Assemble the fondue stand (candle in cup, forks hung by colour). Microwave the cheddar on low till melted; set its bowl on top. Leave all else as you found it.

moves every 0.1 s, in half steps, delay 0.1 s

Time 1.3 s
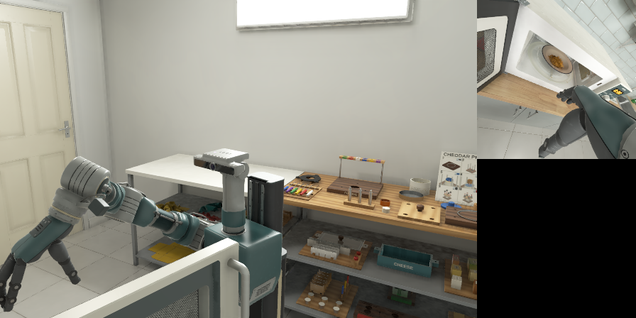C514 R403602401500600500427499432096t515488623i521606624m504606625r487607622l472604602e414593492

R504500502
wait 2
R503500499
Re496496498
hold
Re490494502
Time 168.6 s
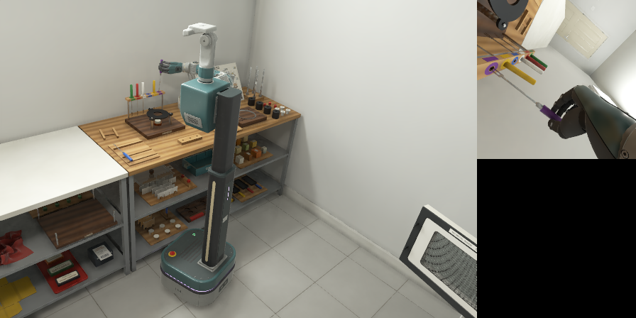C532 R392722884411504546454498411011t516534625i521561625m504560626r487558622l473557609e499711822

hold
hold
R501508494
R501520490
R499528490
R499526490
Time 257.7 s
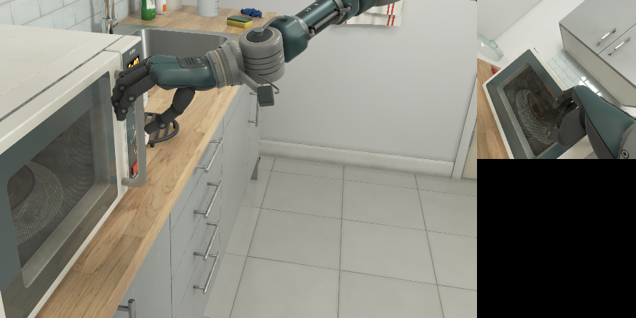C527 R465586446436577495431440460040t515519624i521574625m504575625r487575622l473577609e571538511

hold
hold
hold
hold
hold
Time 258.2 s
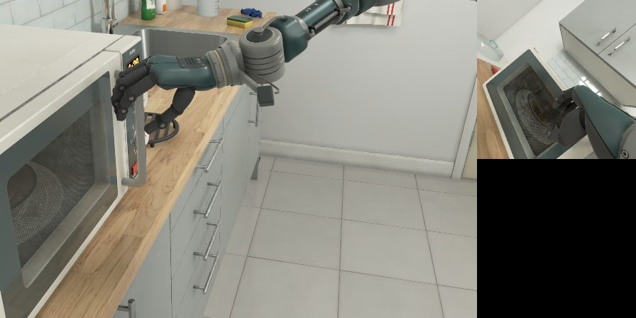C527 R465586446436577495431440460040t515519624i521574625m504575625r487575622l473577609e571538511

hold
hold
hold
hold
hold
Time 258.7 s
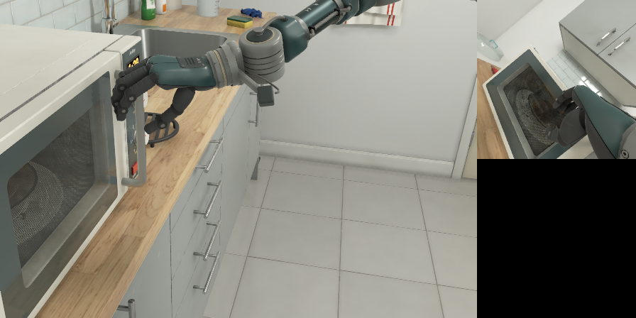C527 R465586446436577495431440460040t515519624i521574625m504575625r487575622l473577609e571538511

hold
hold
hold
hold
hold
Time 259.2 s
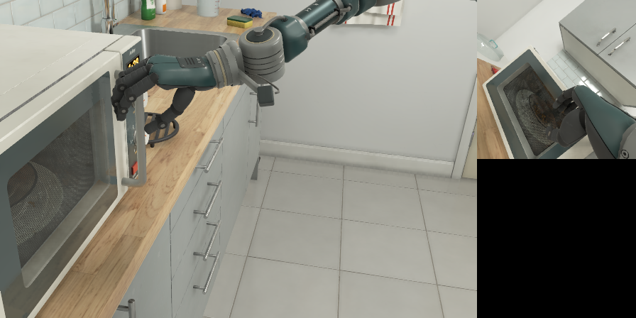C527 R465586446436577495431440460040t515519624i521574625m504575625r487575622l473577609e571538511

hold
hold
hold
hold
hold
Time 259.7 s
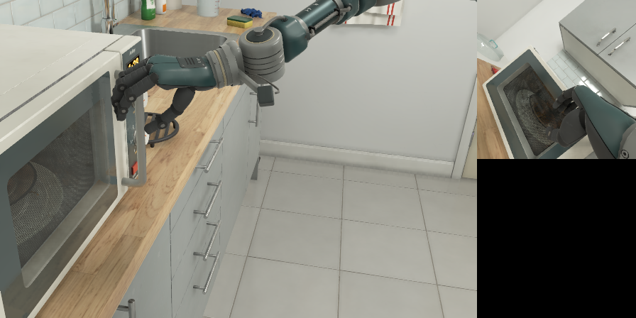C527 R465586446436577495431440460040t515519624i521574625m504575625r487575622l473577609e571538511

hold
hold
hold
hold
hold
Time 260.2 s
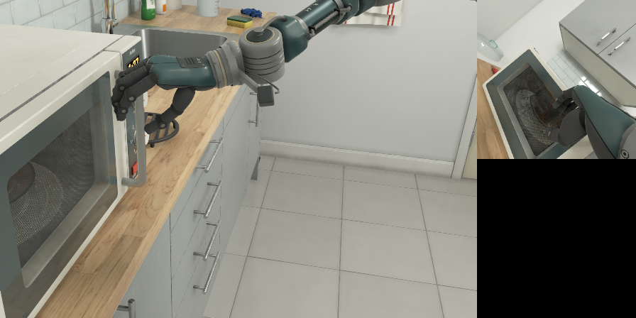C527 R465586446436577495431440460040t515519624i521574625m504575625r487575622l473577609e571538511

hold
hold
hold
hold
hold
